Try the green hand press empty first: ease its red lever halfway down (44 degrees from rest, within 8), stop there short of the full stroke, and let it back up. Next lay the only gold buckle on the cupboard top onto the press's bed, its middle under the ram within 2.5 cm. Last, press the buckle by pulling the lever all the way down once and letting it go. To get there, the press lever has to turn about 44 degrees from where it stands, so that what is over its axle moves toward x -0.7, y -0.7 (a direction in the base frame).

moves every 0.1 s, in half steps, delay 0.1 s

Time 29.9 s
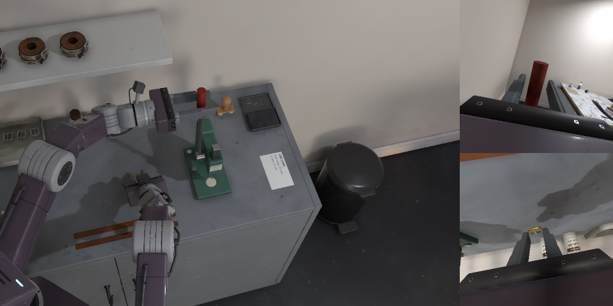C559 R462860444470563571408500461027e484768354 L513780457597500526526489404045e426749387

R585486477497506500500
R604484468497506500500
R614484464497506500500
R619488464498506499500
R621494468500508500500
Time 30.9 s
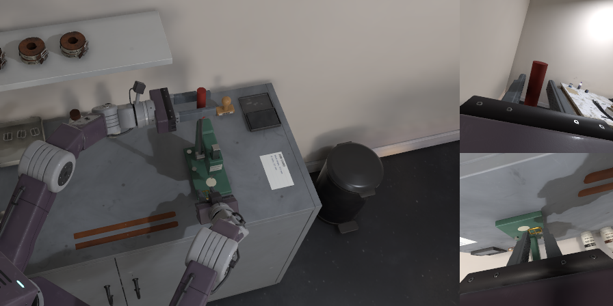C559 R515858432477563574404499471027e514764347 L514780457597500526526489404045e426749387

R495520558
R484516550
R486512534501502498500
R491510523
R491510516501502498515
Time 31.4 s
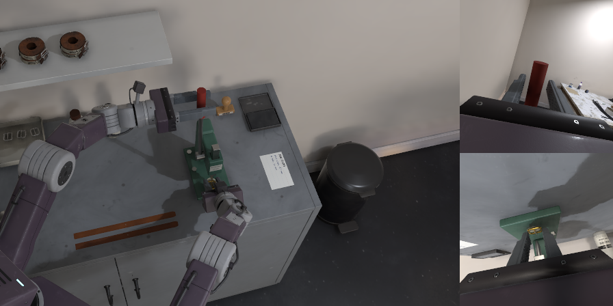C559 R517864444479563574404500473027e513776350 L513780457597500526526489404045e426749387

R496504509
hold
hold
hold
hold
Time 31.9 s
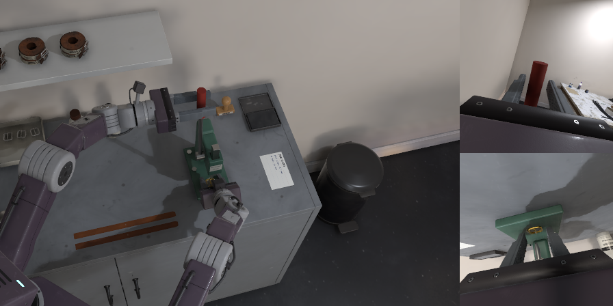C559 R517865447480563575404500474042e512780351 L513780457597500526526489404045e426749387

hold
hold
R502488484
R508480469
R516474447499498502500
R523474433499498504500
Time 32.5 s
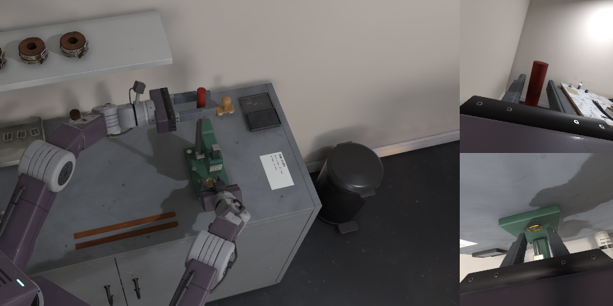C559 R518863443480563575404500474042e513775350 L513780457597500526526489404045e426749387

R542468431495498511500
R564462445491498516500
R586460483
R598462521501498498500
R594466530506500492500
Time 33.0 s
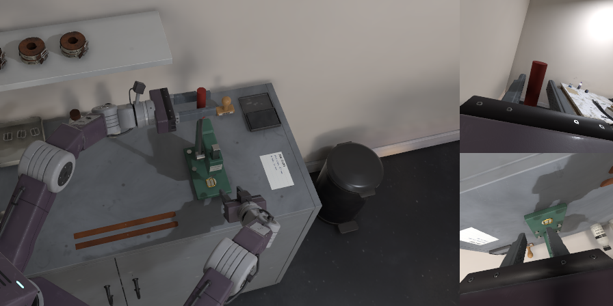C559 R534853432474564573404492472042e523767343 L513780457597500526526489404045e426749387

R580470525505502489500
R558476515504502491500
R537484507502504494500
R516492502
R504496498501502498500
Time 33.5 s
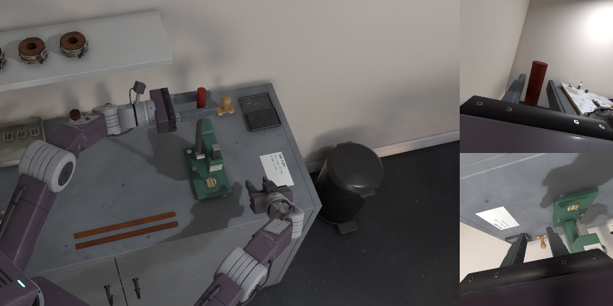C559 R550848437479563574404499473042e529776341 L514780457597500526526489404045e426749387

hold
R498498499
hold
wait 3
R497498498
R496498499
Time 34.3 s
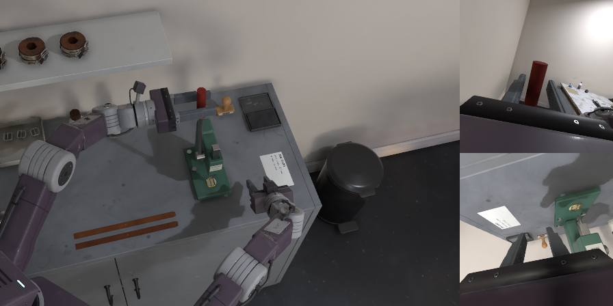C559 R551848437480563575403500474042e529775341 L514780457597500526526489404045e426749387

hold
R497498498
hold
hold
L500498497500500500476
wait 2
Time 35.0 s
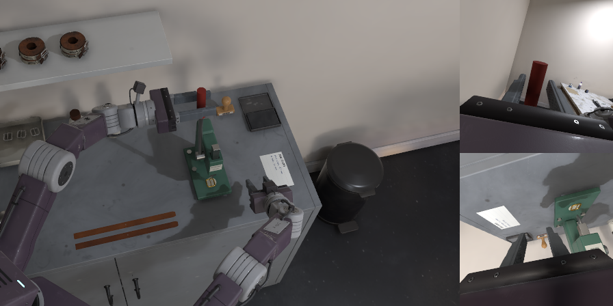C559 R550848437480563575403500474042e529775341 L514780457597500526526489404045e426749387

hold
L500498490503502500500
L502496480509502501500
L506496460517506504500
L514496439526510509500
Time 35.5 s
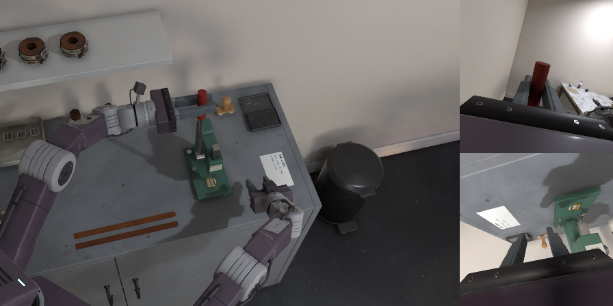C559 R550848437480563575403500474042e529775341 L514780455597500525525494403024e426747385

L518502422535514510500
L521508412540516513500
L522516410541518515500
L522524410543518516500
L521532412542518517500
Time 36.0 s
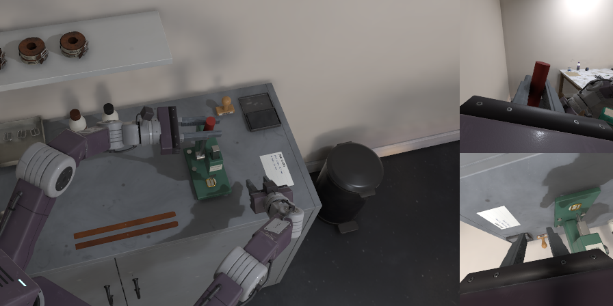C559 R550848437480563575404500474042e529775341 L519782436599504515514526404024e428741380

L520540416540516519500
L518548420541516522500
L517554424541516522500
L514560432540514523500
L512562438538512522500
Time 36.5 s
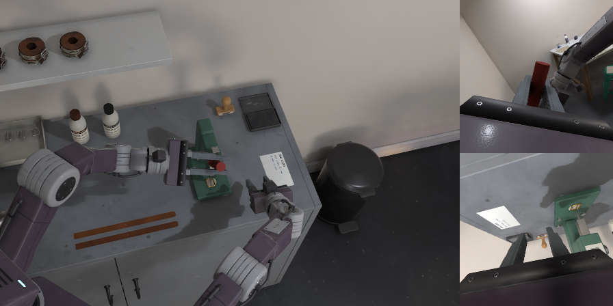C559 R550848437480563575403500474042e529775341 L525794415598517506494562421024e432737373

L510560448534510522500
L506550460527510517500
L504540471522508513500
L502536477518506513500
L502534480516504512500
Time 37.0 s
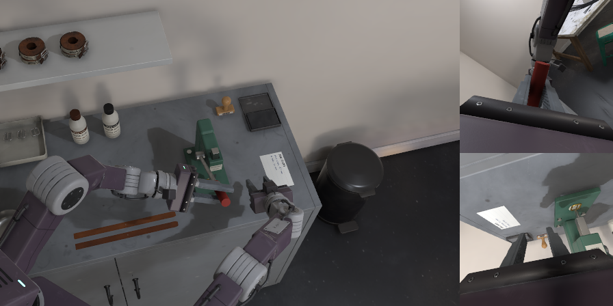C559 R550848437480563575403500474042e529775341 L527808403595532505477579444024e437737369

L501534481516504512500
L500534483516504512500
L500536486516502512500
L500536486516502512500
L499538487518502513500
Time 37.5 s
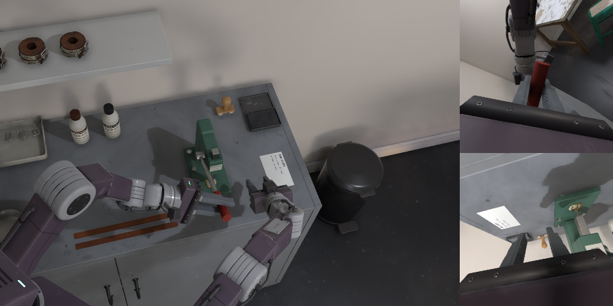C559 R550848437480563575403500474042e529775341 L528818399591540509467584457024e440738367

L500536490518502513500
L500536490516502512500
L499532492515502510500
L497526493511502508500
L498516496508502506500
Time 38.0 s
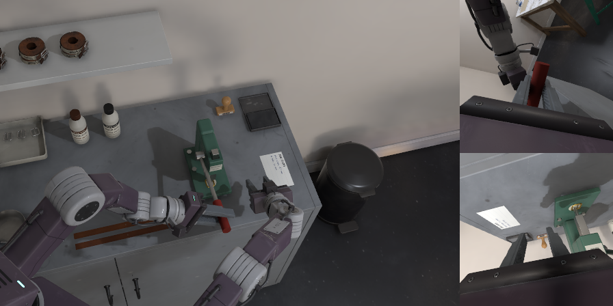C559 R550848437480563575403500474042e529775341 L529828397587548514457586471024e445741366

hold
hold
hold
L497488500495500497500
L496474502489498492500
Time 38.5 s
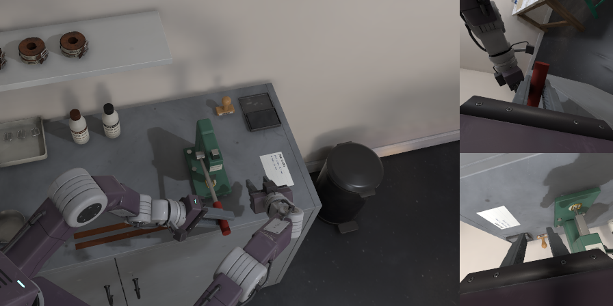C559 R550848437480563575403500474042e529775341 L529830397586549515455586474024e446741366

L495450507480498486500
L494432513472498480500
L492420521466496476500
L491414530463494473500
L489416539463492473500
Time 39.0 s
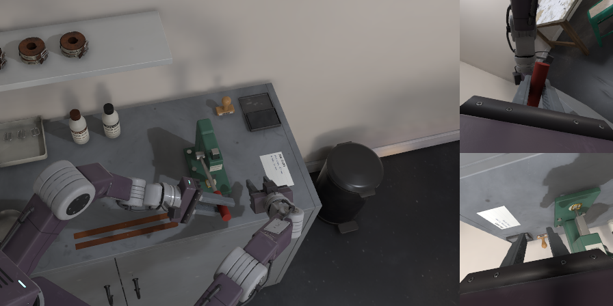C559 R550848437480563575403500474042e529775341 L528812401593536505471581449024e438737368

L486418547461490472500
L484422553460488474500
L483428559459488475500
L481432565459486475500
L479438571459486475500
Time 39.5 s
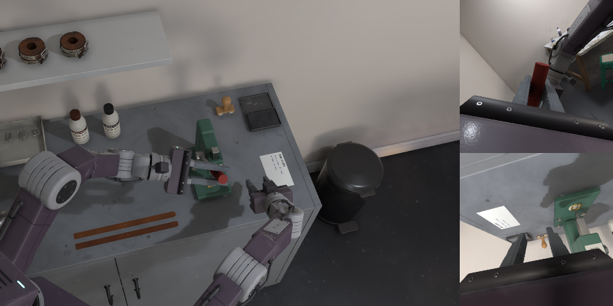C559 R550848437480563575403500474042e529775341 L525794413598519504491563423024e432737372

L478446575457484477500
L478454580458484480500
L475462583457484481500
L475468587457482481500
L475478587456482483500
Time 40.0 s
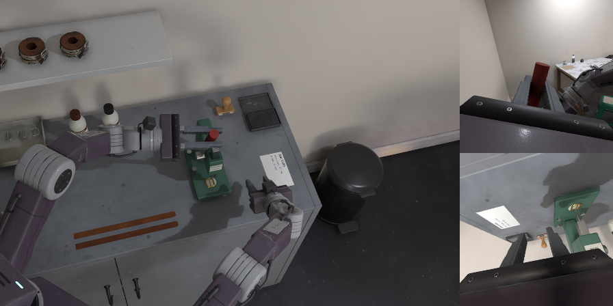C559 R550848437480563575403500474042e529776341 L519782434599505512510529405024e428741379

L476486586457482484500
L477494577462484488500
L482498563468486490500
L487500542476490493500
L493502524486492495531
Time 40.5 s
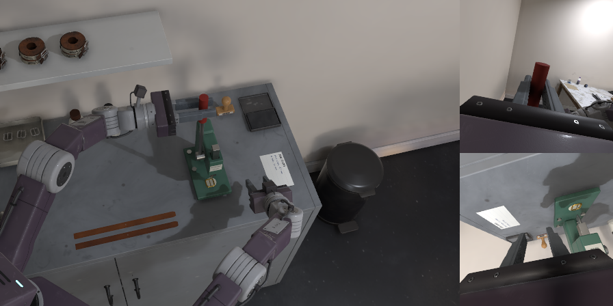C559 R550848437480563575403500474042e529776341 L514779454597500523523494403024e426748386

L497500510
hold
hold
hold
hold
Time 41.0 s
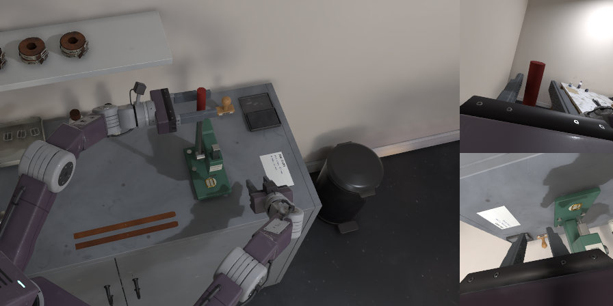C559 R550848437480563575403500474042e529775341 L514780456597500525525490404055e426749387

L494498498
L482498494
L464498489500500500506
L442498481
L426498477500500500504
L413498475
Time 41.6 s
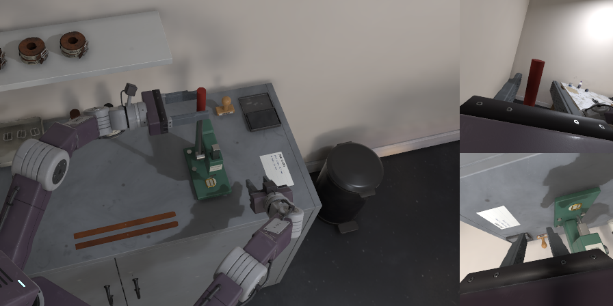C559 R550848437480563575404500474042e529775341 L505780454597500526526490404065e420744385

L409498472500502500504
L415498474
L426498477
L446498483
L464498489
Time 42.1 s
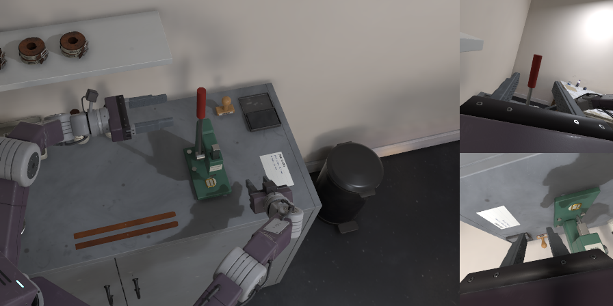C559 R550848437480563575404500474042e529776341 L484780448597500526526490404069e411738382

R500498497 L483498493
hold
L500498497
hold
hold
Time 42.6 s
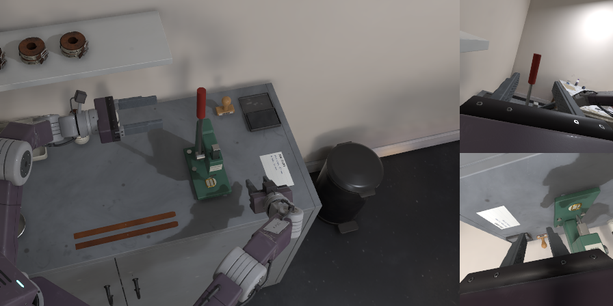C559 R550848437480563575403500474042e529775341 L480780447597500526525490404069e409737382

hold
hold
hold
hold
hold
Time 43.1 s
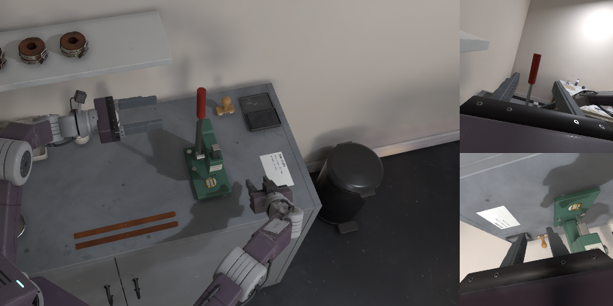C559 R550848437480563575403500474042e529775341 L480780447597500526525490404069e408737382

done
